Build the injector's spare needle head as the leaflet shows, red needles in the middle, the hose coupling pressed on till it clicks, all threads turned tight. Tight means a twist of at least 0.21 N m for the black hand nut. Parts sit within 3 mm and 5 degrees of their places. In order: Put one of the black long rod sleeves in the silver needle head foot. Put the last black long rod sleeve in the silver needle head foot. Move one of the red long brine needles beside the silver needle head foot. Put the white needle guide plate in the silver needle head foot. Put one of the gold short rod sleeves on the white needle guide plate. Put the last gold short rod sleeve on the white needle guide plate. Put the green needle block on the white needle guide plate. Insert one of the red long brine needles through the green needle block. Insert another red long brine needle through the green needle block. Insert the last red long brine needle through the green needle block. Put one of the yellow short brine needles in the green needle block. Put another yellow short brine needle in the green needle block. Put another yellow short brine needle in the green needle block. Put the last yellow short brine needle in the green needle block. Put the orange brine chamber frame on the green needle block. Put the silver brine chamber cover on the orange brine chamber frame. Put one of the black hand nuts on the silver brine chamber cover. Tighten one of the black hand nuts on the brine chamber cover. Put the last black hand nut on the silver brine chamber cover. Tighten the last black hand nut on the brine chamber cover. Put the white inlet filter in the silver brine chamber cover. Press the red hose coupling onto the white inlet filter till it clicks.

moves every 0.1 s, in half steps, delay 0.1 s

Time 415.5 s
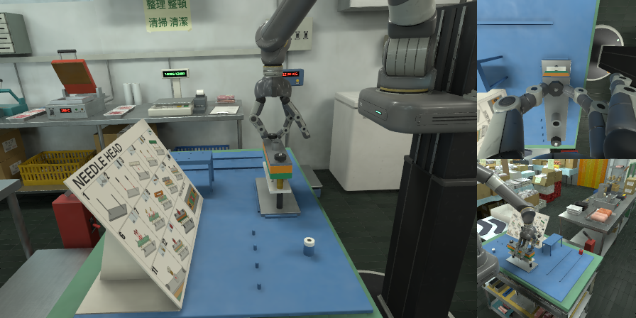C520 R525565486500600500599500487025t500474676i530605672m500522678r470602673e579432434

R500500500500600500500
R500500500500588500500i500496502r500497501
R498498501499550498500
hold
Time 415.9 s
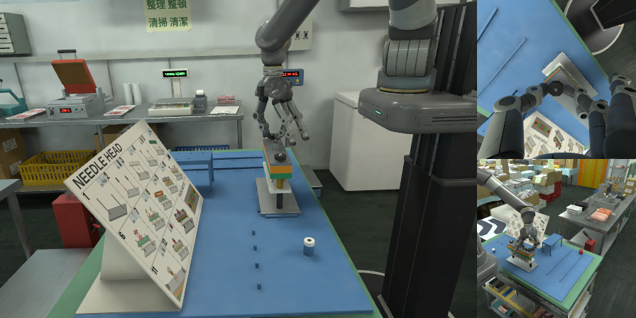C520 R525566486500600500568500427025t500474676i530602673m500522678r470597675e578438427

R500500500500500500500i500497501r500498501
hold
Ri500497501
Rt500506498m500491497
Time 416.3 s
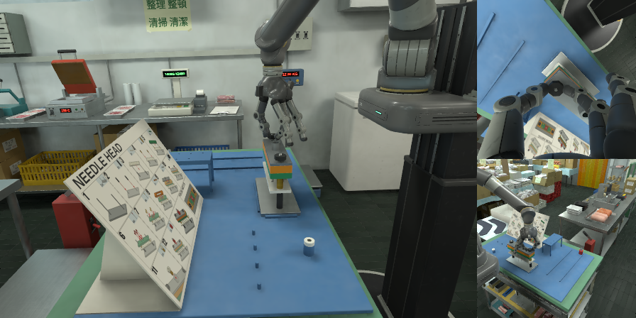C520 R525566486500600500567500426025t500474676i530598675m500522678r470595676e578438426

Rt500501500i500501500m500498500r500501500
Rt500499500i500502499m500501500
Rt500498500m500502500
Rt500496500m500503500
Rm500503500
Rt500498500i500504498m500503500r500503498
Ri500514492r500515492
R501500502500498500500i500518489r500520487
R501500502500488500500i500516489m500501500r500520487
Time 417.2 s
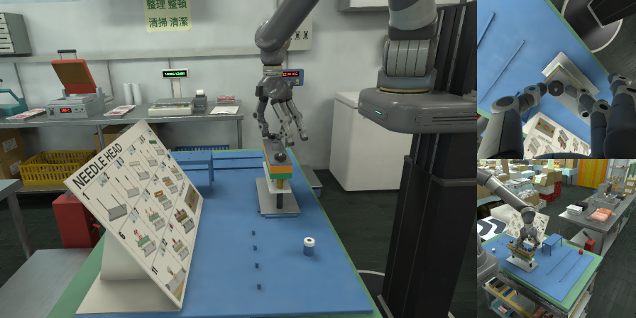C520 R525565486500600500567500426034t500470676i530604672m500527678r470601674e578438426

R500500500500476500500i500511491r500514489
R500500500500458500500i500507494r500509493
R500500500500438500500i500505496r500504497
R501498502500418500500r500503497
